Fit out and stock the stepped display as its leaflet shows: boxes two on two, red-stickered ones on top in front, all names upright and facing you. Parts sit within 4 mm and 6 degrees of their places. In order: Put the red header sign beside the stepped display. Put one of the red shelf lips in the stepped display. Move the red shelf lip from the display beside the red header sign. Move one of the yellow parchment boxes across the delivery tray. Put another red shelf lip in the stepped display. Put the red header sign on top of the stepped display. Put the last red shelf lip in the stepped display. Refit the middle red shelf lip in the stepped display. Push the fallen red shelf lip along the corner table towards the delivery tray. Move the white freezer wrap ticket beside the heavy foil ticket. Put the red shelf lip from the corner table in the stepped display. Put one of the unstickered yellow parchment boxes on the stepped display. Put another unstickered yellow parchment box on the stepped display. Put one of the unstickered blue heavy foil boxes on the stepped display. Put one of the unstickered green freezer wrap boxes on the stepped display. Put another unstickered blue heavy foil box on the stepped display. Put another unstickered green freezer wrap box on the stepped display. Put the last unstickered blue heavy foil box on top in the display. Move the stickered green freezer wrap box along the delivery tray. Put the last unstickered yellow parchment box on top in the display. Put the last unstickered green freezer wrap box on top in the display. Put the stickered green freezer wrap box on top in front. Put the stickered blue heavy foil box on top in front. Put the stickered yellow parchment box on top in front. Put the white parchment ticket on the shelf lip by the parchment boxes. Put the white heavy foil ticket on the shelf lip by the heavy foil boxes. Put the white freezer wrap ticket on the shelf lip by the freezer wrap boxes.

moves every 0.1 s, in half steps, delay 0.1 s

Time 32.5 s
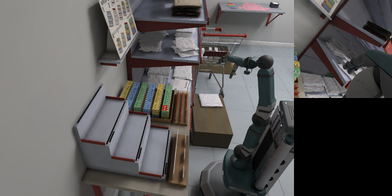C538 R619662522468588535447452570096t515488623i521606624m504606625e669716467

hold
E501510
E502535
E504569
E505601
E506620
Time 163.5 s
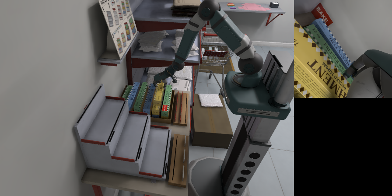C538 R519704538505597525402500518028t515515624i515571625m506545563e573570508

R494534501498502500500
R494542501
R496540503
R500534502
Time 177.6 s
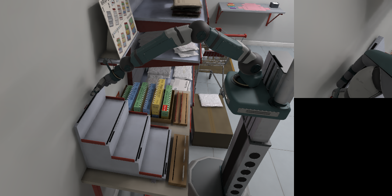C538 R428657451439545435458550575000t515537624i516557626m506544574e555585469

R484518454533466524500
R484518458533470524500
R488524468528476521500
R490526477521482516500
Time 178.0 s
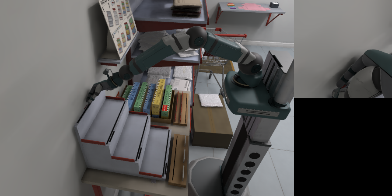C538 R425661442446552433434523572000t515537624i516557626m506544574e552591467

R494526487512490508500
R497520494
R500512498i500501500
hold
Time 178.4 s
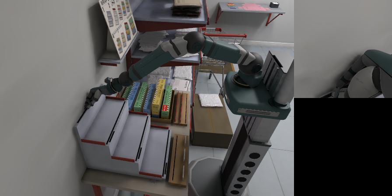C538 R424665440447554434429514569000t515537624i516556626m506543574e551594466

R500504500
Ri499502500
hold
Ri499503501
hold
R500504500500500500500i499504501
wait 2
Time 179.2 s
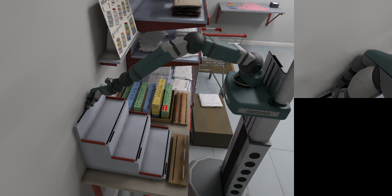C538 R424665440447553434429514569000t515537624i516555625m506544574e551594466

R499504506i499505501
R500504512500502498500
R501504518
R502504520500504498500
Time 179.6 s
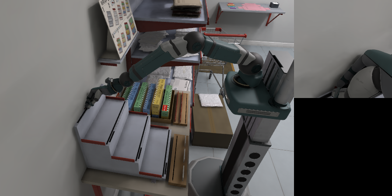C538 R424665442446554435429514569000t515537624i516555625m506544574e551594467

R504504520i499506502
R504504520
R501504514500502500500i499507502
hold
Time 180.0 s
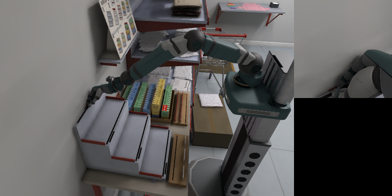C538 R425666445446554435430514570000t515537624i516557626m506544574e551593468

Ri499505501
hold
R498502502t500496500i498510501
R504492497504496501500t500485500i498523500
R509480492511492504500i498525499
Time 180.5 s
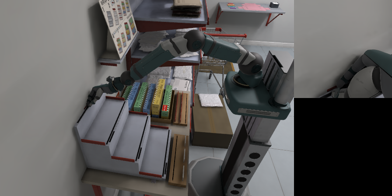C538 R425665444446554436430513570005t515532625i515561625m506544574e551592468

R508472490522486508500i498524498
R506466489533480512500i499520498
R505470485540474517500
R502480479546472520500i500515500
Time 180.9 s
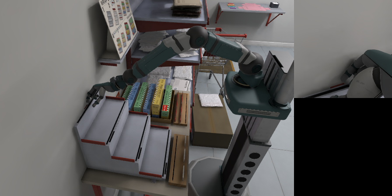C538 R429661443450563441421493561022t515522624i514575623m506544574e554588467

R500486478548472520500i501511501
R500488478548474520500i501509501
R499492482548474520500i502506501
R499496482551476521500i502503501
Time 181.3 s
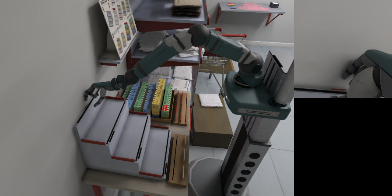C538 R429660441449574455415465538025t515522624i514581625m506544574e555586466

R497500486551478521500i501501501
R498504490550480519500i501498501
R497508496550482519500i500496501
R496512499550484519500i500494500
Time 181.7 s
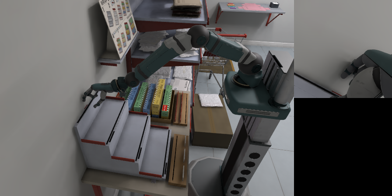C538 R429661440443579476418444508025t515522624i516579626m506544574e554587465

R494518501546486518500i499493500
R492524501539488515500
R490526502528492511500i500497500
R492528501517496505500
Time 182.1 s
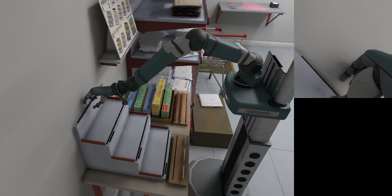C538 R427665441436577493425436484021t515522624i515573626m506544574e552592464

R496518501509498502500
R498508500
hold
Ri499501500
hold
R498506500
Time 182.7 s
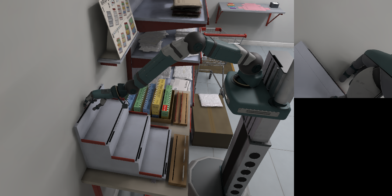C538 R426667441435576495426436481020t515522624i515571626m506544574e551594464

R496510501
R496512501i500502500
R496512501
R496510501
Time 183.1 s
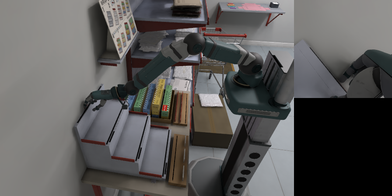C538 R426669441435576495426436481020t515522624i515570625m506544574e551595464

Ri499504500
hold
Ri499504500
Ri499505501
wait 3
Ri500505501
R496502503t500504500i500504501
R511490502t500505500i500502500
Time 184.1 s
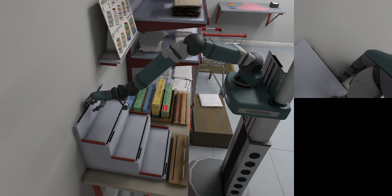C538 R426669441435576495426436481020t515522624i515570625m506544574e551595464

R527476501498500498500t500505500
R553472521499502496500t500505500
R572480548503504495500t500501500i500499500
R578494571507508495500t501511497i501488498m500500498
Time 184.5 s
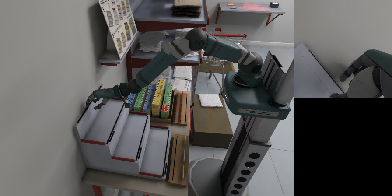C538 R433665444436577496425437482015t515528624i515572625m506544574e556584466

R572510584509510492500t500502500i500493500m499500500
R567520589508510490500t500508498i500493499m500500499
R566524592508512490500t499497501i499502501m500500501
R566526592508512490500t500504499i501494499
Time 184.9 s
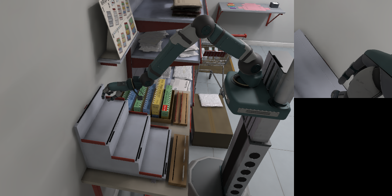C538 R448667460440580504421441483004t516535623i516564624m506543573e561575472

R568528591510512490500t502516494i503482494m500500498
R569530589510512490500t500499500i499500500m500500501
R571530587510512490500t500504499i500496499m500500499
R572532584508512490500t499489503i498508503m500500502
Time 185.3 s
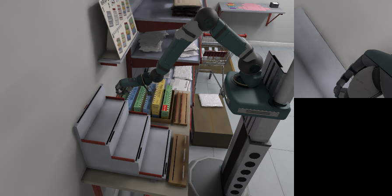C538 R463673479446583514416447486000t516539622i516557623m506543573e565570479

R574532582508512490500m500500501
R578536579508512488500
R581536577510512488500
R582536572508512488500
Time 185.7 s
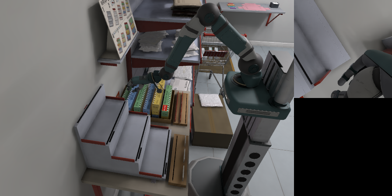C538 R479680495453585523412454490006t515531624i515562625m506544574e567568485

R584538570508512488500
R587540565508512488500
R588542561508510486500
R590542557508510486500
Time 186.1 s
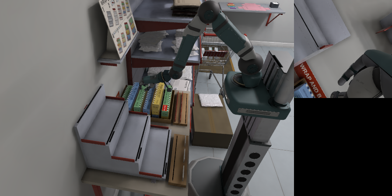C538 R497688508462587531408461495007t515531624i515562625m506544574e569568492

R591544554506512487500
R593546550506512487500
R592546548506510487500
R593548542505510485500
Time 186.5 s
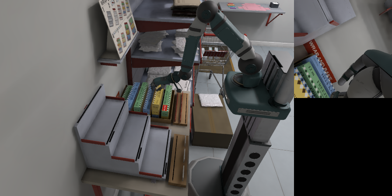C538 R516697519472589537405470501007t515531624i515562625m506544574e569571500

R594552538505510485500
R596556533503510485500
R597558529503510485500
R594560524503510485500
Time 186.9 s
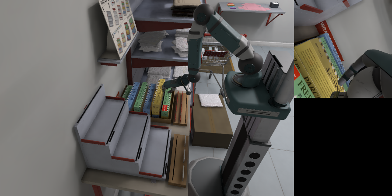C538 R536709526485590541402480507007t515531624i515562625m506544574e567579510

R591564520501510486500
R586570515501510486500
R577572510502508487500
R556566506500506490500
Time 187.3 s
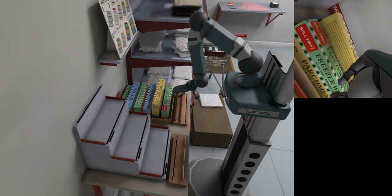C538 R554722529496590543401490513007t515531624i515562625m506544574e564594521

R531554502
R513532502
R506514501
R502502502
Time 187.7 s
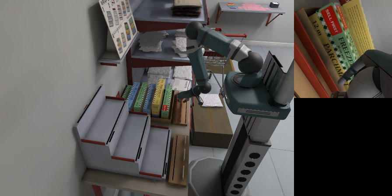C538 R560732529500590543401493515007t515531624i515562625m506544574e563602525

hold
hold
hold
R502522502498502500500
R502542502496504501500
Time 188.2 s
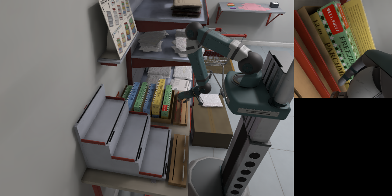C538 R560732529500590543401493515007t515531624i515562625m506544574e563604525

R502550502
R500544500
R500526500
hold
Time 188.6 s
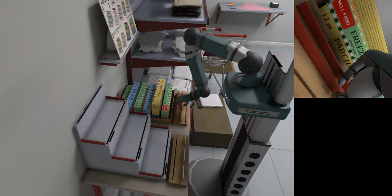C538 R561742530501591542402493517007t515531624i515562625m506544574e562613527

hold
Rt500503500i500496500
hold
Rt500504500i500495500
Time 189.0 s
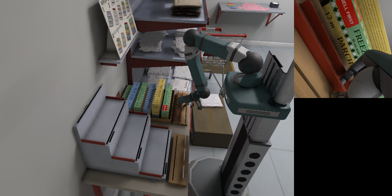C538 R561742530501591542402493517004t515532624i516560625m506544574e562613527

Rt501503500i501495500
Rt501503500i501495500
Rt501503500i501495500
Rt500504501i500495500
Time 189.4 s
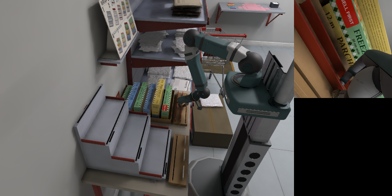C538 R561742530501591542402493517000t515536624i517555626m506543574e562613527

Ri500499500
Rt501505500
R500496500t501503498i501495498m500500499
R500490500t501503498i501493498m500500497
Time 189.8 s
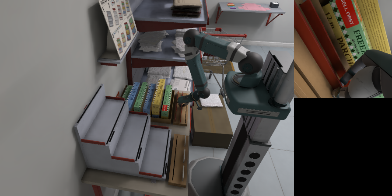C538 R561742530501591542402493517000t515538625i516554626m506544574e562613527

R500482500t500504499i501492498
R500478500t500505499m500500497
R500474500m500500497
R500472500i501495498
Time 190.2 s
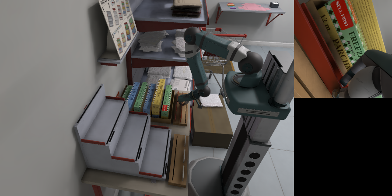C538 R561737529501591542402493517000t515537625i517552626m506544570e562608526

R500472500
R502476500
R500486502
R500494502
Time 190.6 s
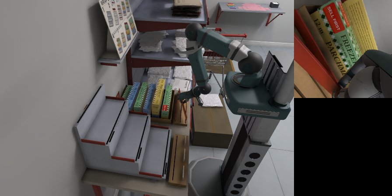C538 R561733530501591542402493517000t514535625i517550625m506544569e563603526

hold
hold
R504482499
R504460499t502507498i500499500m500500499
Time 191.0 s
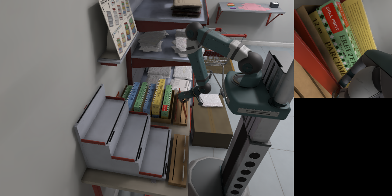C538 R561731530501591542402493517000t514535625i517550625m506544569e564602525

R490438502
R472424503498498500500
R450412505496496503500
R436408504494496503500
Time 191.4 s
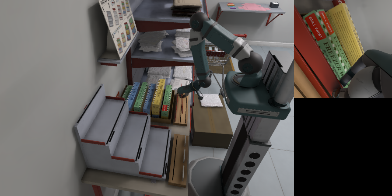C538 R556717530500591541402493516000t515537625i517552626m506544568e569583519

R425410501492496503500
R418414499493496505500
R415418491491496506500
R414420485491496506500
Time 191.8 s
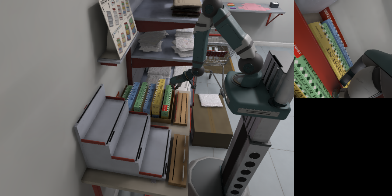C538 R539699530496593536401490514000t515537625i517552626m506544568e579564505

R413422477491496508500
R413426471489496508500
R414430463489496508500
R415432457490496510500
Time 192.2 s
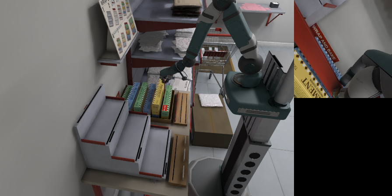C538 R521683524490595529402486512000t515537625i517552626m506544568e587555495

R415436448488496510500
R416438442488496510500
R417440438486496511500
R421442433486496511500
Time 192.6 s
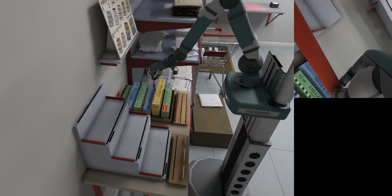C538 R504670513483596520403480511000t515537625i517552626m506544568e589552489

R422444429485496509500
R425446424485496509500
R427450422485496509500
R428452420483496509500
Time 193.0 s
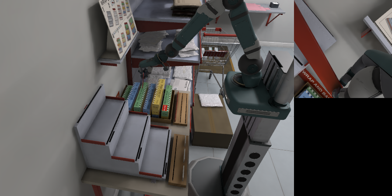C538 R488659498477597509404476510000t515537625i517552626m506544568e589552483

R430452417483496507500
R434454415483496505500
R435456412483496505500
R437456410483498505500
